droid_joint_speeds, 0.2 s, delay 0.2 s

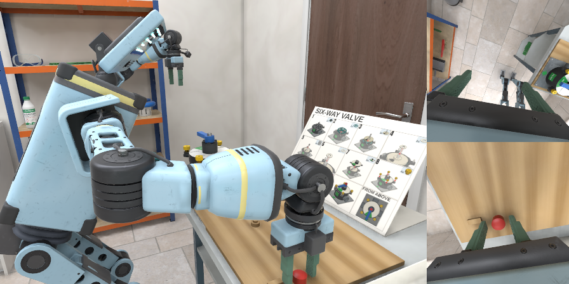R joints 127 99 -102 86 89 -86 -97, 338 -681 30, 1 1 -100, 100 -10 1, 48. L joints 154 48 -93 85 -67 115 -138, 488 318 345, 0 0 -100, 0 -100 0, 110. Torso joints 389. Base. Camera -23 -1013 442, 45 85 -28, 88 -48 -3

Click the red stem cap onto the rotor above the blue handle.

[-0.01, -0.01, -0.01, -0.01, 0.01, 0.03, 0.00, 0.56, 0.00, 0.00, 0.00, 0.00, 0.00, 0.00, 0.00, 0.00, 0.000, 0.000, 0.000, 0.00]
